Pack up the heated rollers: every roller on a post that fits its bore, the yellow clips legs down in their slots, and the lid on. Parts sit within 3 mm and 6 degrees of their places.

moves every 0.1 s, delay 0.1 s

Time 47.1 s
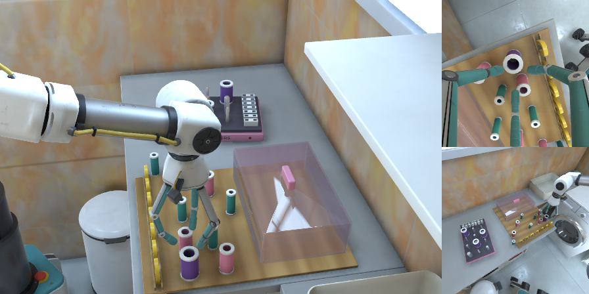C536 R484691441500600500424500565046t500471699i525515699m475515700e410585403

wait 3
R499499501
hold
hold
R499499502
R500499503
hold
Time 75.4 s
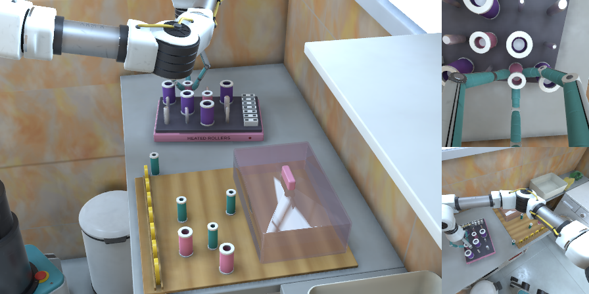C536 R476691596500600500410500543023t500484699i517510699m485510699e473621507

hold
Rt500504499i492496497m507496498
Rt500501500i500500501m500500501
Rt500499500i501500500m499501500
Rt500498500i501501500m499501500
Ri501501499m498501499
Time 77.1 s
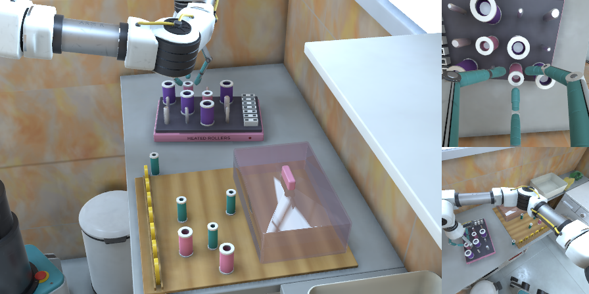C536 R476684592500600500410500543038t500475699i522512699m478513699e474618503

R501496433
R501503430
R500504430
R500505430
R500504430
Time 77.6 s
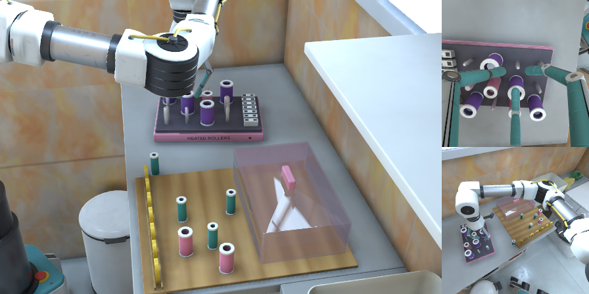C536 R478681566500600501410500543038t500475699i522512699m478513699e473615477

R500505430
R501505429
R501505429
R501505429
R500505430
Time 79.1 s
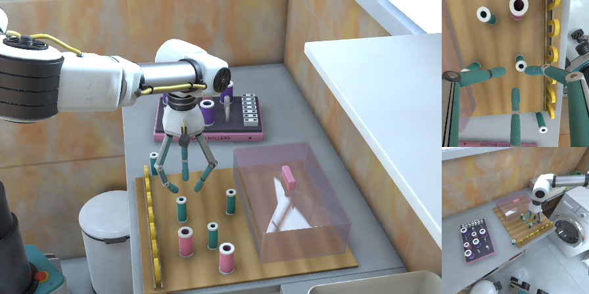C536 R481689479500600500410500543038t500475699i522512699m478513699e430586412

R500504439e467489486
R500503450
R499502466
hold
R499499493
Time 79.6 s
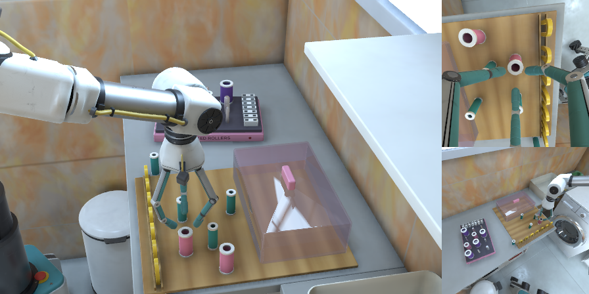C536 R481691455500600500410500543038t500475699i522512699m478513699e417580406

hold
hold
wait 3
R500499502
hold
R500499502
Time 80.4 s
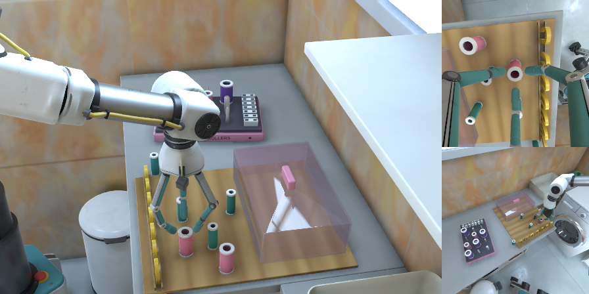C536 R481691453500600500410500543038t500475699i522512699m478513699e416580406

hold
hold
hold
R499506501t500497500i502502500m497501500
R499514501
R499519501
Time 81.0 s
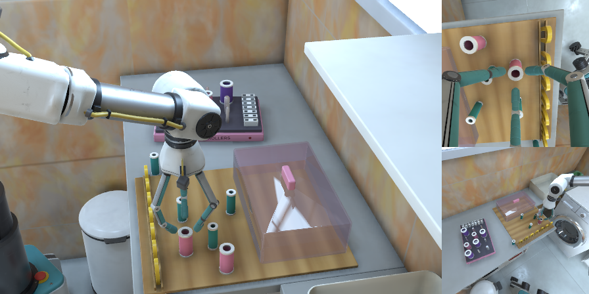C536 R482692454500600500410500543039t500474699i522513699m478513699e416580406

R499519501
R499513501500500500500
hold
hold
hold
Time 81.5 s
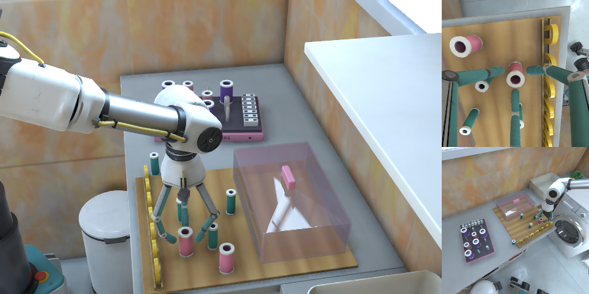C536 R482699454500600500410500543043t500472699i524514699m475514699e419581407

hold
R499499501t500504500i496497500m504498500
hold
Rm504498500
Rt500504500i496498500m504498500
Ri496498500m504498500
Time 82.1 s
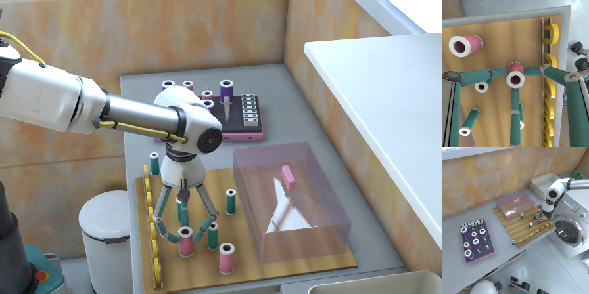C536 R482699454500600500410500543035t500476699i520511699m479512699e419582407

Rt500504500i496498500m504498500
Rt500504500i496498500m504498500
Ri496498500m504498500
Rt500501500i498499499m501499499
Rt500504499i493496498m506496498
Rt500508497i488493495m512493495
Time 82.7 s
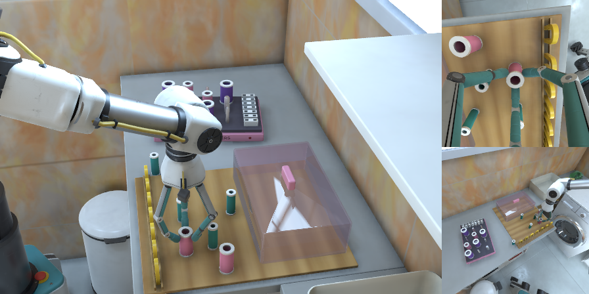C536 R482699454500600500410500543026t500480699i516510700m483510700e419582407

Rt500510497i486491495m514492495
R499492501t500510497
R499479501
R498465506m513494496e491496497
R496453516e491496497
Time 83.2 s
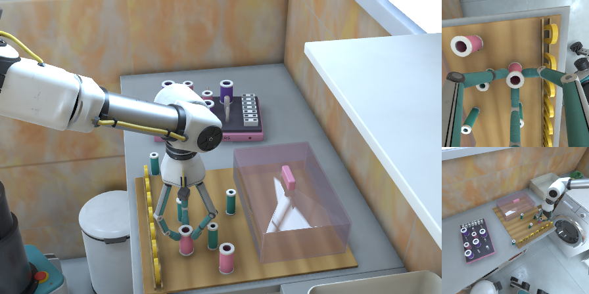C536 R482697454500600500410500543024t500481699i516509699m484508699e418581407

R494454532
R491465549
R489478561
R488487568
R488491571e542521518
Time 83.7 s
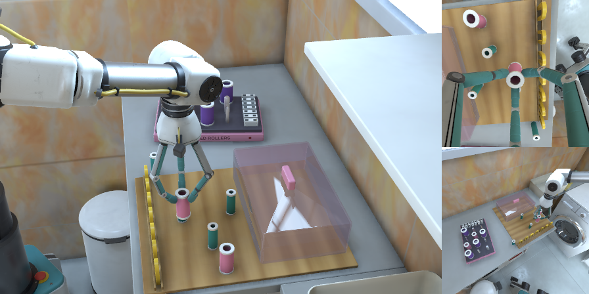C536 R479682467500600500410500543024t500481699i516509699m485509699e419580407

R487493571
R488493572
R487493572
R487493572
R487493571
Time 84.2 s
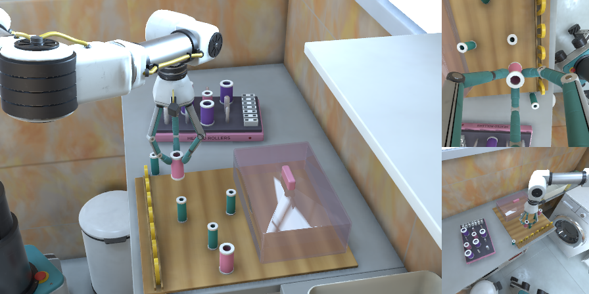C536 R475679496500600500410500543024t500481699i516509699m485509699e438590417

R487493571
R486493571
R486493571
R486493571
R487493571
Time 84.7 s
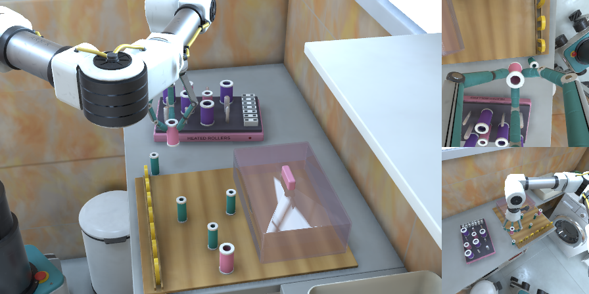C536 R470677525500600500410500543024t500481699i516509699m485509699e459604438

R487493571e530522568
R487493570
R486493569
R487496561
R490501548
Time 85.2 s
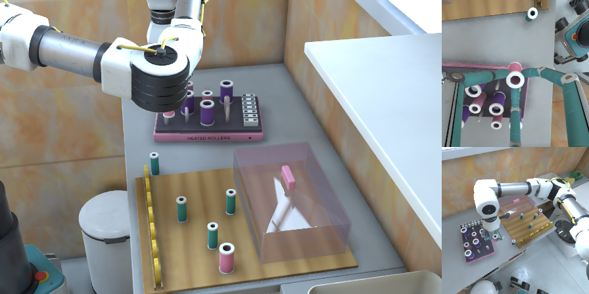C536 R465674554499600500410500543024t500481699i516509699m485509699e471614467

R493504531
R496503516
Rm513495496
hold
hold
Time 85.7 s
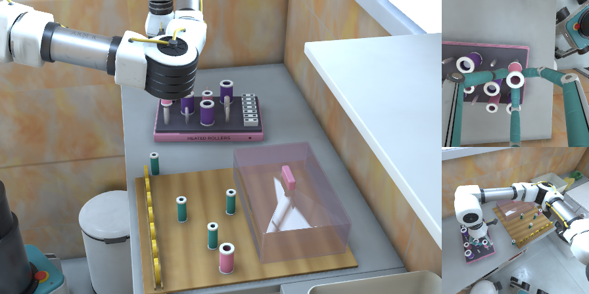C536 R463675568500600500410500543024t500481699i516509699m485509699e474617481

hold
hold
hold
R498499498
hold
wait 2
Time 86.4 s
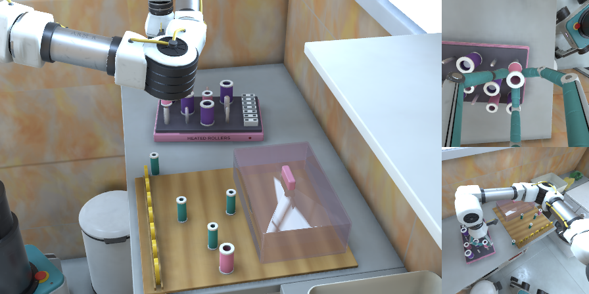C536 R463676567500600500410500543024t500481699i516509699m485509699e474617481

R498499500
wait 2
R497503501
R496506501
R496509501
R497510501
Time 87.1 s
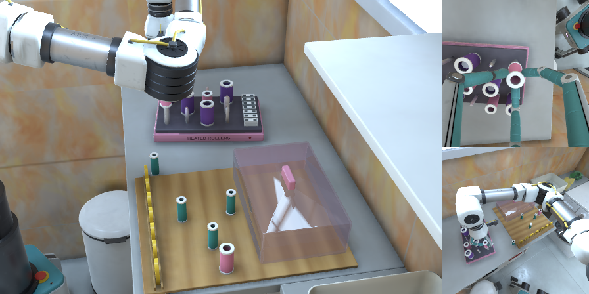C536 R462677567500600500410500543024t500481699i516509699m485509699e474618481

R498513501
R499516501
R499522500i485492494m512494496
R499526500
R499525500
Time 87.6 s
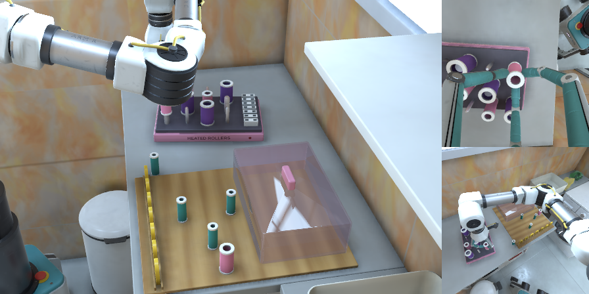C536 R462684568500600500410500543024t500481699i516509699m485509699e473620480

R499520500
R498513500
hold
hold
hold
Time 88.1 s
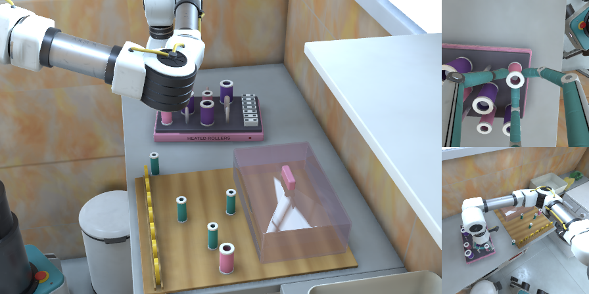C536 R462691568500600500410500543024t500481699i515509699m485509699e472623480

hold
Rt500505499i493496498m506497499
Rt500501500i500500501m501500500
Rt500499500i501500500m499501500
Rt500498500i501501500m499501500
Ri502501499m498501499
Rt500498500i502501500m498501500
Rt500497500i503502500m497502500
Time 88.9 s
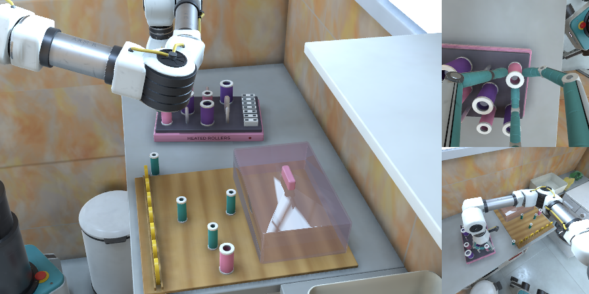C536 R462691568500600500410500543028t500478699i517510699m483510699e472623480

Ri503502500
Ri503502500m497502500
Rt500499500
R499492500
R500480498
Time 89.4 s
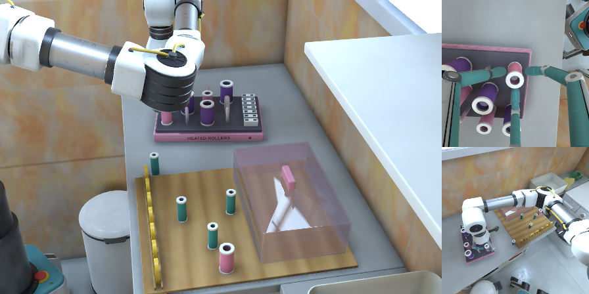C536 R462691568500600500410500543037t500475699i521513699m479512699e472623480

R503471488
R508469471
R513476453
R517488441
R518498435
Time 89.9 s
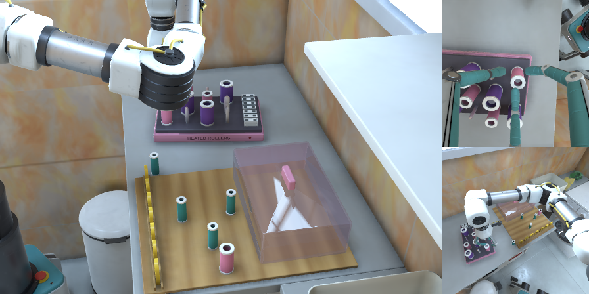C536 R465682560500600500410500543037t500475699i522513699m478513699e472618472

R519503433
R520504433
R520504433
R520504433
R520505433
